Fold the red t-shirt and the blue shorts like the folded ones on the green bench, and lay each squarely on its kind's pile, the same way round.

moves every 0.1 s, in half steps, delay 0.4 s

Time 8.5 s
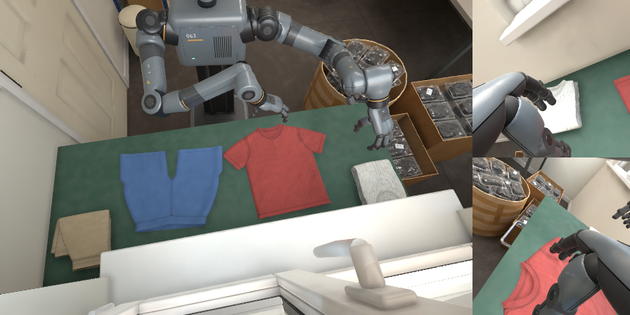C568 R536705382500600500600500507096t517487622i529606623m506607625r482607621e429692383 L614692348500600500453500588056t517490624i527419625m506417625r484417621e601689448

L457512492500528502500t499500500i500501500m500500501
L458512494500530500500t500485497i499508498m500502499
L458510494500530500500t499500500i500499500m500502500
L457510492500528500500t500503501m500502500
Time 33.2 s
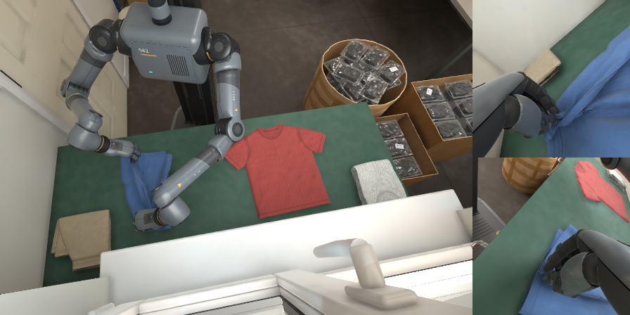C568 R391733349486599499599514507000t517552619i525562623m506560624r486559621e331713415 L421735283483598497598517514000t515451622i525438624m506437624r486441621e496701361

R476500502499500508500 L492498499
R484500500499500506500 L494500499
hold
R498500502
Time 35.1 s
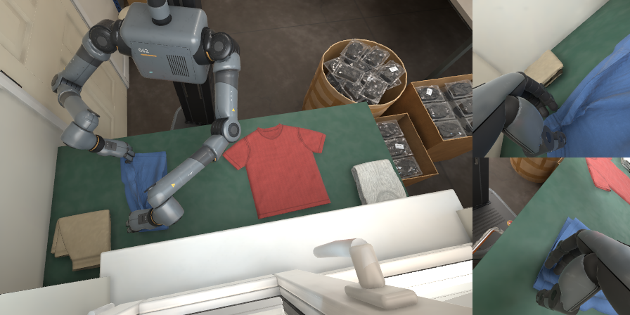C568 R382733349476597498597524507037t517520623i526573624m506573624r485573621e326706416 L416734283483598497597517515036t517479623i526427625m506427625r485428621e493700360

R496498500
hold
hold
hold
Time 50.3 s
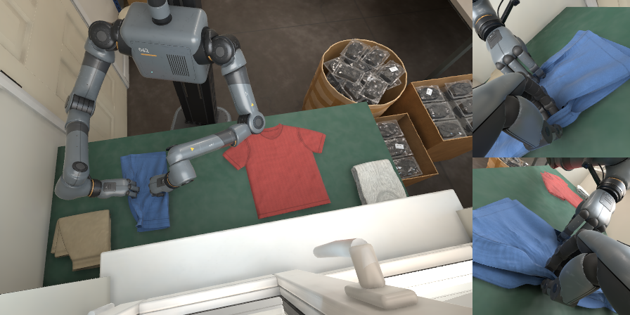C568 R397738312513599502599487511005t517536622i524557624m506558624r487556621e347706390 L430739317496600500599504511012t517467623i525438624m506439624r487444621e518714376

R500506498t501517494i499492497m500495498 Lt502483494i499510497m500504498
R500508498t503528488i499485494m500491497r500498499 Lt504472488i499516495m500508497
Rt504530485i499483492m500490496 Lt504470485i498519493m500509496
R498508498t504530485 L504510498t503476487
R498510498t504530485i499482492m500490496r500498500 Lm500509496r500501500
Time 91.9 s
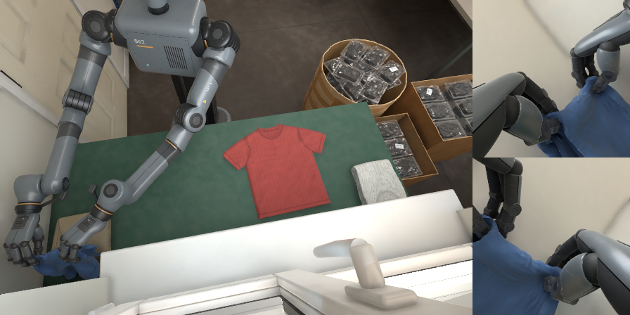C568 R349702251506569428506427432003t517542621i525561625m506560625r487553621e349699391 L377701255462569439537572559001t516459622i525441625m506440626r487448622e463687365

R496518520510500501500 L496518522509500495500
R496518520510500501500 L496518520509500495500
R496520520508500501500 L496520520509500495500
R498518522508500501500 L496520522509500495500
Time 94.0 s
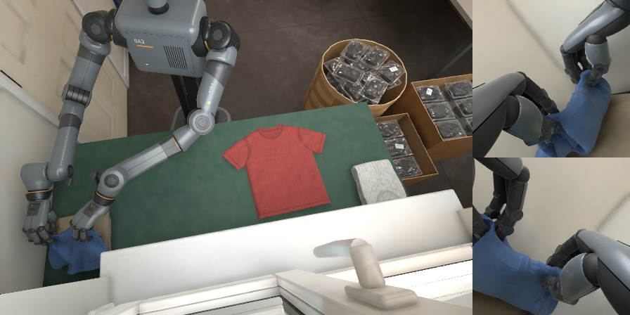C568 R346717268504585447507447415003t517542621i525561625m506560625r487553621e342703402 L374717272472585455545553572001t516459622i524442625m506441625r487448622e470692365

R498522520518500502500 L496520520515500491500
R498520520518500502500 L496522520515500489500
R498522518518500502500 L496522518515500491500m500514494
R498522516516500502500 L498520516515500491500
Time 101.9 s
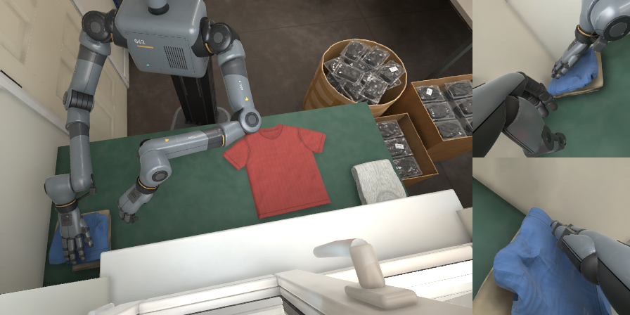C568 R364737271502598483507483402028t558603574i533643596m506652601r479641601e349700391 L419705291490599491573514567036t517480623i526427625m506427624r485427621e511688362

R500500500
hold
R500502500
R500504500
hold
R500504500
hold
R500504502
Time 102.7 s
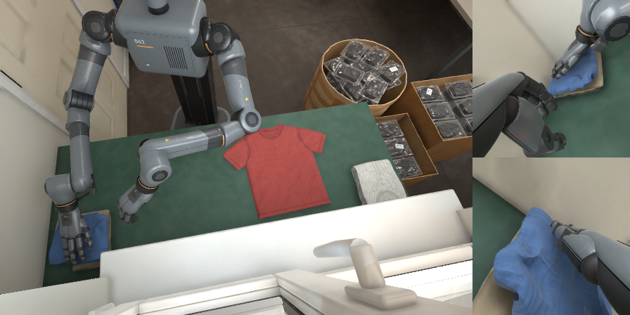C568 R364737271502598482507482402028t558603574i533643596m506652601r479641601e349700391 L419705291490599491573514567036t517480623i526427625m506427624r485427621e511688362

hold
R500502500
R500504500
hold
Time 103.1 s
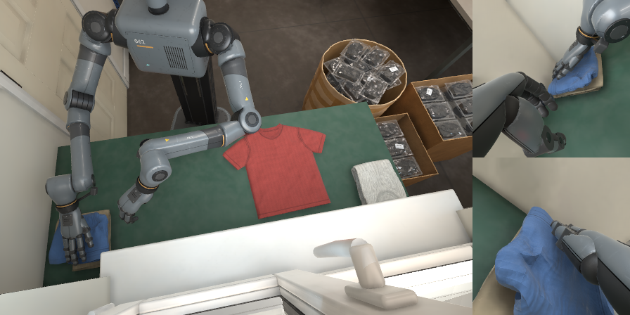C568 R365737271502598482507482402028t558603574i533643596m506653601r478641601e349700392 L419705291490599491573514567036t517480623i526427625m506427624r485427621e511688362

R500504500
hold
hold
hold
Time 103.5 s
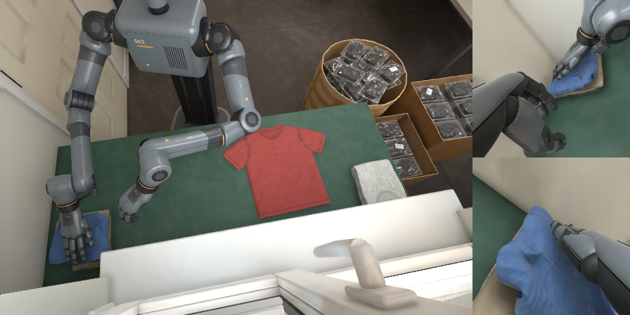C568 R365738271502598482507482402028t558603574i533643596m506653601r478641601e349700392 L419705291490599491573514567036t517480623i526427625m506427624r485427621e511688362

R500502500r500499500
R500504500r500503496
R500506500
R500506500r499505493
R500508502r499504494
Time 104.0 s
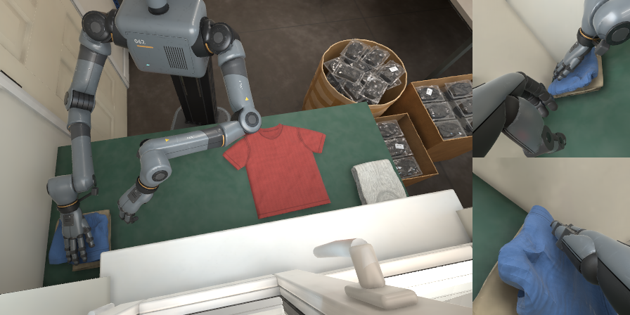C568 R365739271502598482507482402028t558603574i533643596m506653601r479641602e350700392 L419705291490599491573514567036t517480623i526427625m506427624r485427621e511688362

R500508502i500499501r500501498
Rr500501497
R500502500r500501496
Rr499505491
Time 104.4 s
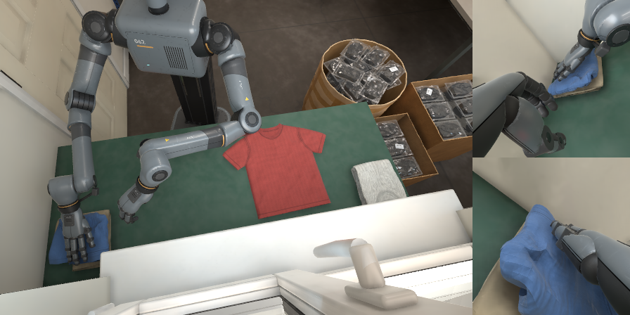C568 R364740271502598482507482402029t558603574i533643596m506653601r478642600e350701392 L419705291490599491573514567036t517480623i526427625m506427624r485427621e511688362

R496502500
R492502499r500502497
R490500497i500499501r500499503
R492500497r500497505
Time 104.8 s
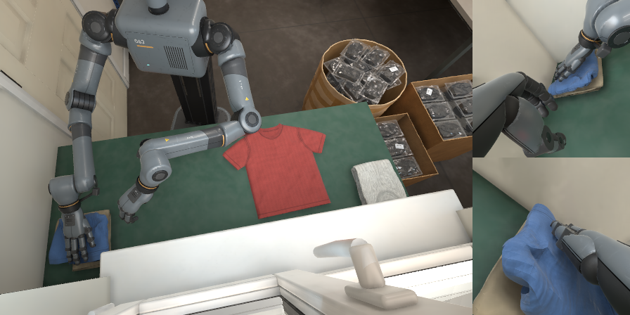C568 R365740271502598482507482402028t558603574i533643596m506653601r478643597e350701392 L419705291490599491573514567036t517480623i526427625m506427624r485427621e511688362

R492502499m500500501r500498504
R492502499r500500501
R492502499
R492500499
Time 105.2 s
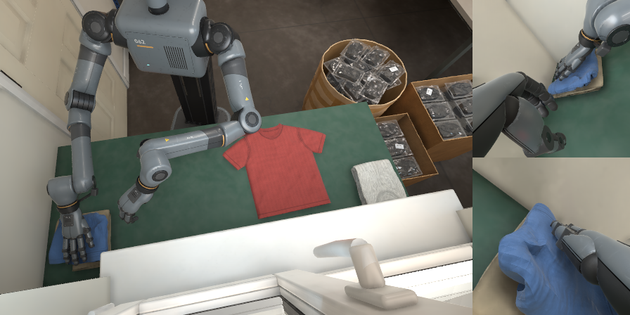C568 R363741270502598482507482402028t558603574i533643596m506653601r478644596e350700392 L419705291490599491573514567036t517480623i526427625m506427624r485427621e511688362

R492500499
R492500497
R492502497
R494502499
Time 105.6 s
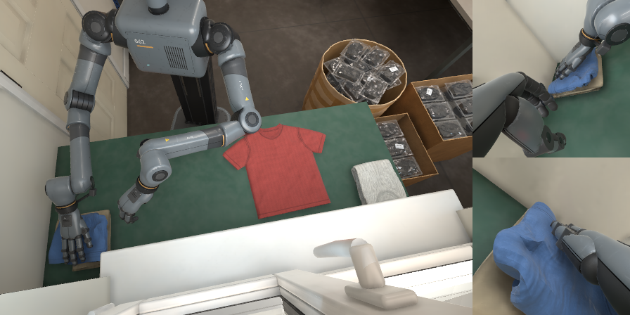C568 R361741270502598482507482402028t558603574i533642597m506653601r478645597e349700392 L419705291490599491573514567036t517480623i526427625m506427624r485427621e511688362

hold
hold
R500500500
hold
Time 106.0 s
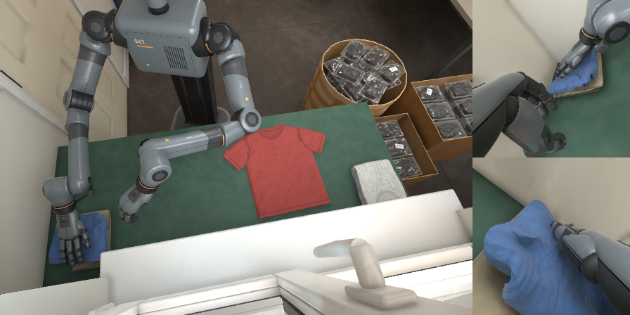C568 R360741270502598482507482402028t558603574i533642597m506653601r478645597e349700391 L419705291490599491573514567036t517480623i526427625m506427624r485427621e511688362

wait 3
R500484500
R500464500i500501500
R500448500
R500440502502502500500
R500440504504506500500
R499444508504512500500i500500499
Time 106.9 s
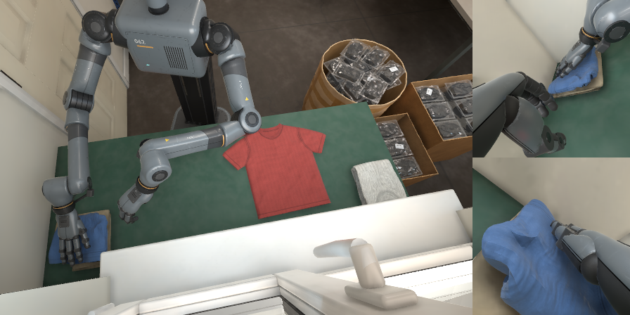C568 R360739270502598482507482402028t558603574i533642597m506653602r478645597e348699391 L419705291490599491573514567036t517480623i526427625m506427624r485427621e511688362

R496444516504514500500
R495446526504514500500i500499500
R494448536504512500500
R492450543504512500500
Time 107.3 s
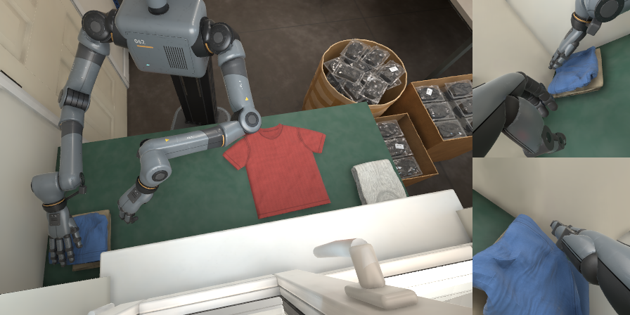C568 R360726270501599484504484401029t558603574i533643596m506653602r478645597e346696390 L419705291490599491573514567036t517480623i526427625m506427624r485427621e511688362

R489452551506514501500i500501500
R490458557506514499500
R490458561504512498500
R487464565506512501500
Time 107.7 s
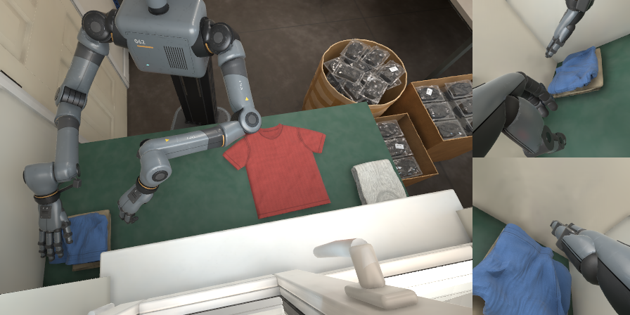C568 R358714277499599486494486401028t558603574i533642597m506653602r478645597e342696393 L419705291490599491573514567036t517480623i526427625m506427624r485427621e511688362

R488472555506510501500e477498526
R492482539504506498500i500500499
R496492520
R499498506502502500500i500499500
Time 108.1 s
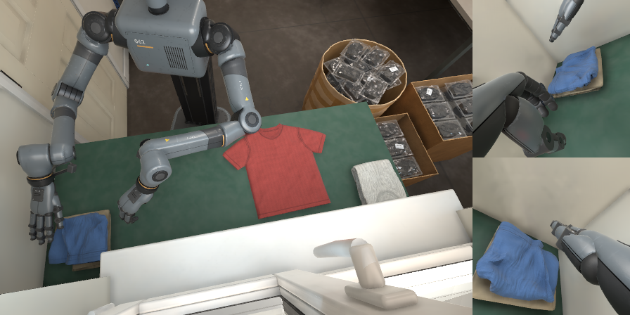C568 R356705290499599489483489402029t558603574i533643596m506653602r478645597e337697399 L419705291490599491573514567036t517480623i526427625m506427624r485427621e511688362

hold
hold
hold
Rt511492504i499496505m500498502
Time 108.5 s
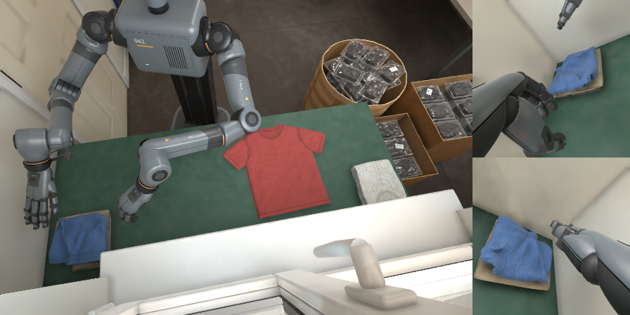C568 R354701297499600492479491403028t558603574i533643596m506653602r478645597e335697402 L419705291490599491573514567036t517480623i526427625m506427624r485427621e511687362

Rt523468520i498486514m500488510r501494506
Rt514438538i497477520m500474518r502485513
Rt480415545i497470521m500465517r503471520
Rt445417531m500471512r503475516
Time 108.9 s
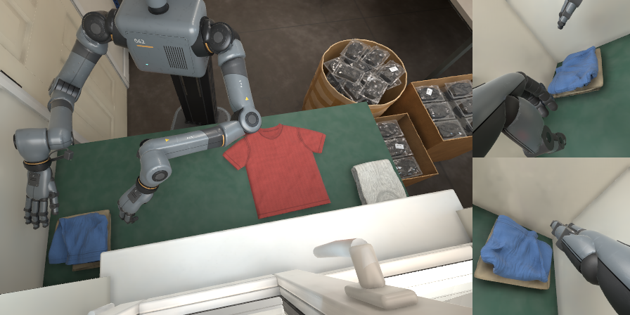C568 R354702297498600492479492403029t560602575i533641597m506652602r478645597e335697402 L419705291490599491573514567036t517480623i526427625m506427624r485427621e511687362

Rt449442512i498486507m500481506r502482509
Rt465469499m500490502r501488505
Rt485487497
R502500502500498500500t492501500i500497501m500495500r501493501 L502500500t500502500i500498500m500498500r500498500
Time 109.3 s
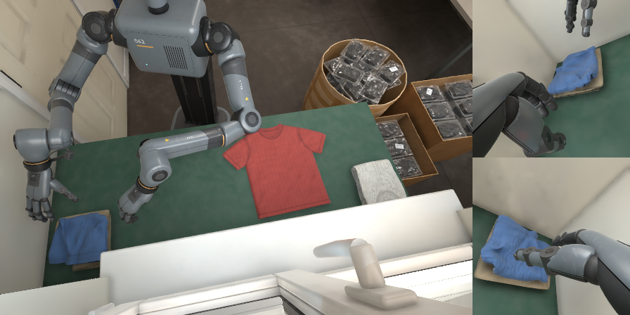C568 R354702297498600492479492403079t554519623i530612621m506617622r481619616e335697402 L419705291490599491573514567036t517480623i526427625m506427624r485427621e511687362

R515502512500492500500t496509500i499492501m500491500r501491500 L516502506500496500500
R532506521500486500500t498512501i499489501m500487500r501488500 L531502511502492500500
R551508533500478500500t499513500i499487500m500487500r501488500 L547504517502486498500
R562510540500474500500t499512500i499488500m500488500r501488500 L556506522502484498500
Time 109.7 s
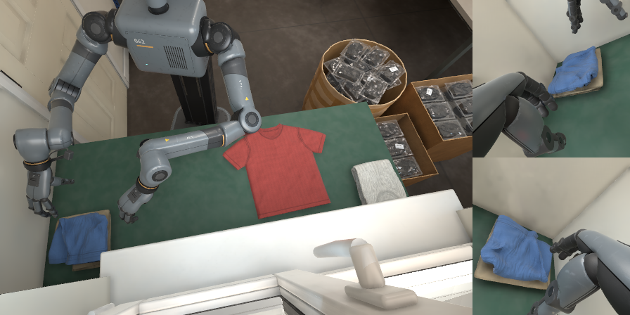C568 R355702297498600492479492402096t519489623i529606624m506607624r482606621e335697402 L419705291490599491573514567037t517480623i526427625m506427624r485427621e511687362

R564512543500472500500t500511500i499488500m500488500r501488500 L560508524504482498500
R566512543502470498500t500511500i499487500m500488500r501488500 L560506522504482498500
R566512543502470498500t500510500i499488500m500488500r501488500 L560506522504482498500
R566514543500470500500t500504500i500498500m500499500r500495500 L562508522504482498500
